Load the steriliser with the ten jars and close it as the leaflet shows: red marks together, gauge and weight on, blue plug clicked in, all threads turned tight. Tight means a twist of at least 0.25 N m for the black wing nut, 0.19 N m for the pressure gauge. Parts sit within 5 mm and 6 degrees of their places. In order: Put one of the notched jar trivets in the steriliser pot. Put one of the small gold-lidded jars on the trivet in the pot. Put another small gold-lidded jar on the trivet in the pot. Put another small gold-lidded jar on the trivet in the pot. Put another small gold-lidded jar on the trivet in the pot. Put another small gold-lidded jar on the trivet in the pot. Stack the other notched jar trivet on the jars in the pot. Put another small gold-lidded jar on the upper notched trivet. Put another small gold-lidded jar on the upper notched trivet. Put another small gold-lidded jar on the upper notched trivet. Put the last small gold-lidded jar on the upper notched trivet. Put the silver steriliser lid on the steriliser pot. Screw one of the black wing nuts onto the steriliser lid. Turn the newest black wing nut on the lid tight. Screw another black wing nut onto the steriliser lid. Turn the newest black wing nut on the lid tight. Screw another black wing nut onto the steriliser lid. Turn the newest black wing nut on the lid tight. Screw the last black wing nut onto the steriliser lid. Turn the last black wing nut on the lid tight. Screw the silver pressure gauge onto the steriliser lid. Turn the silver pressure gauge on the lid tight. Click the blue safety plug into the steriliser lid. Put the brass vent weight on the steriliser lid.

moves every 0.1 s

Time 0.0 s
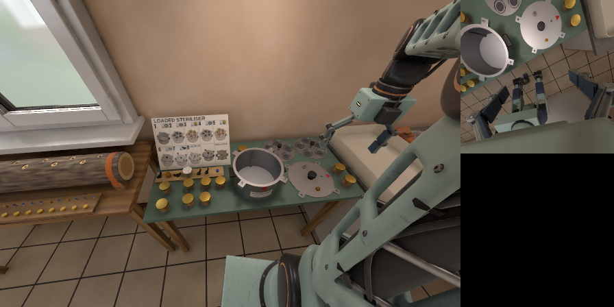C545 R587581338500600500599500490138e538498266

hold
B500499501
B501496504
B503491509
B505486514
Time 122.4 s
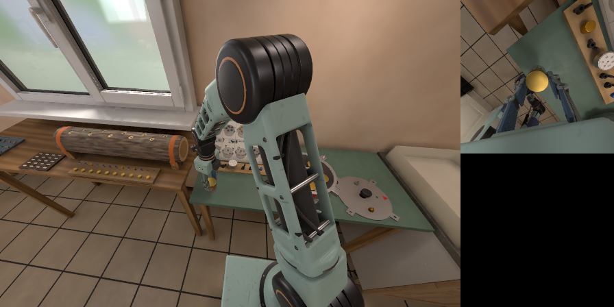C545 R474646352500600500548500588050e504514300

R543472503500531500500
R548479504499535500500
R551483504499537500500
R551485504499538499500
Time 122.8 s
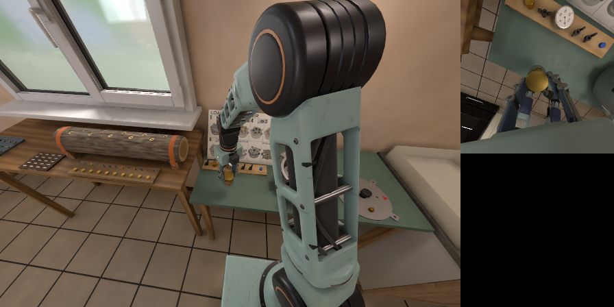C545 R496637354500600500587500550050e513508292

R551485504500537499500e510492488
R551484504500537499500
R552484504500538499500
R552485504500538499500
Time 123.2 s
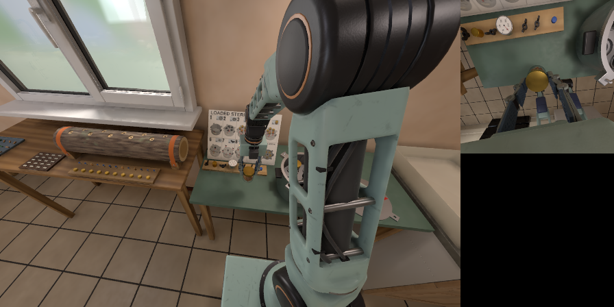C545 R519630356500600500600500494050e519504288

R551485503500537500500
R551484504500537500500
R552484504499538500500
R551484504499538499500
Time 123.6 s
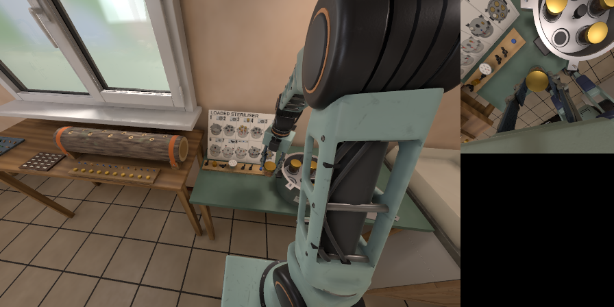C545 R541623357499600499580500440050e524503287

R550485504500537499500
R552484504500537499500
R550486504500536499500
R543498503500532499500
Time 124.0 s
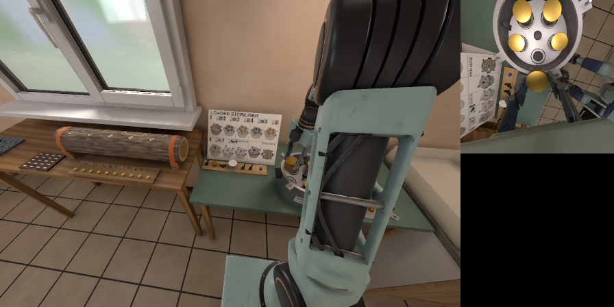C545 R563617359500600499536500407050e527504290

R533510502500525499500
R520516502500514499500
R507515501
R500509500
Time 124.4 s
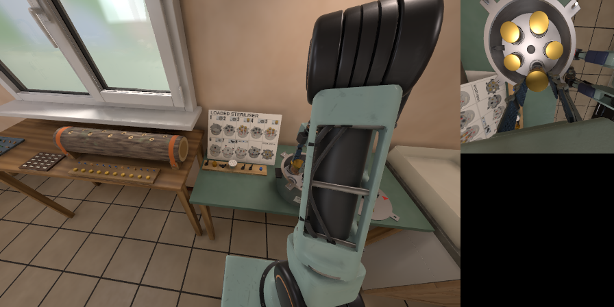C545 R570623359500600499519499402050e529508297

R499502500501500500500
hold
hold
hold
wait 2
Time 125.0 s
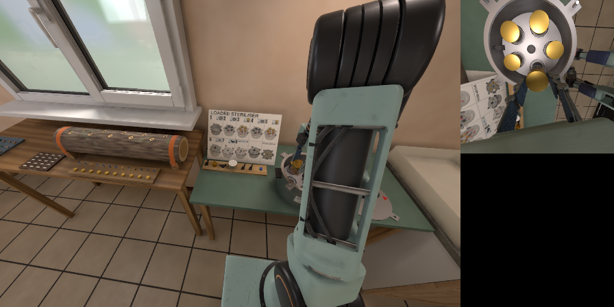C545 R570623359500600500519500402050e529508296

R500509500e496504506
R500519500
R500529500
R500535499
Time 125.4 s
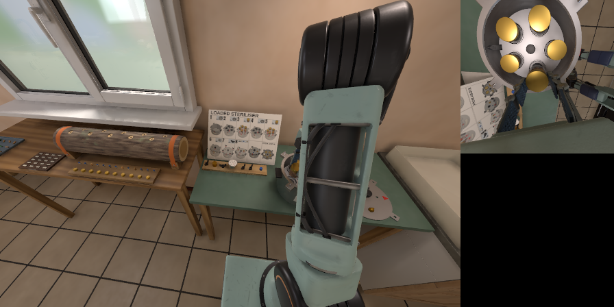C545 R570631359500600500519500402050e528510301

R500531500
R500523500
R499515500
R499509500
